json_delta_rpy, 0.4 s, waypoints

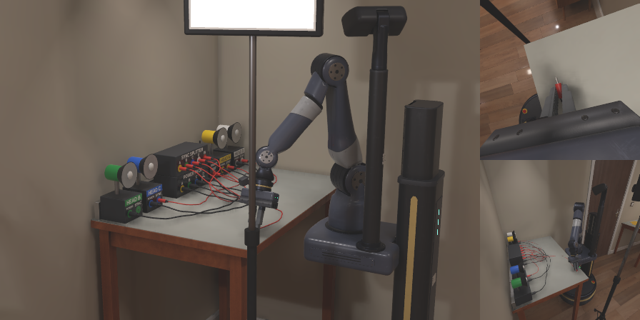R 264 308 819, 1 37 -93, 100 -1 0, 11. Base. Camera -654 2156 1563, 45 -86 -25, -89 -46 0

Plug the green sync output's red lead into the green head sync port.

{"arm": {"position": {"x": 44.6, "y": 4.7, "z": 49.9}, "rotation": {"roll": 0.0, "pitch": 0.0, "yaw": -13.1}, "grip": 0.00}, "base": {"forward": -0.2, "left": 0.0, "turn_left": 0.0}}
